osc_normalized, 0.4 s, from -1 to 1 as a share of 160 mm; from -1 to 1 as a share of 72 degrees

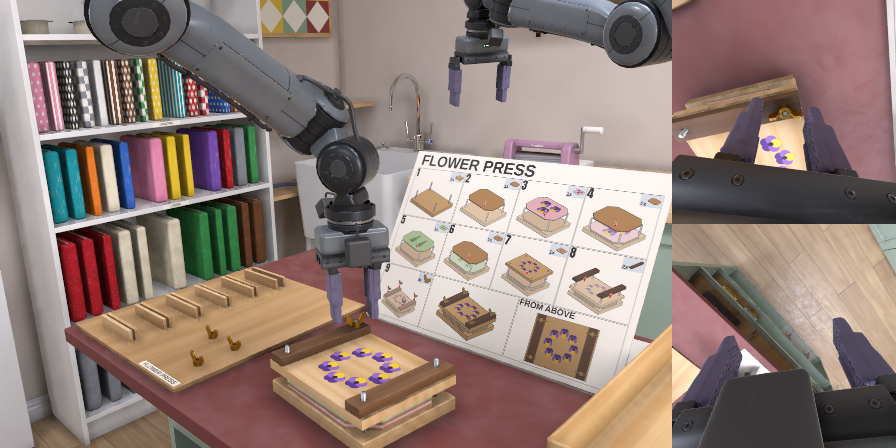R 662 -126 1200, 16 -3 -99, -2 -100 3, 94. L 265 270 944, 0 0 -100, -4 -100 0, 42. Base. Camera -509 491 1286, 94 -24 -26, -26 -96 -4

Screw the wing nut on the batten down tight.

[0.000, 0.000, 0.000, 0.000, 0.000, 0.000, -1.00, 0.005, -0.001, 0.001, 0.002, 0.005, 0.620, 0.83, 0.000, 0.000, 0.000]
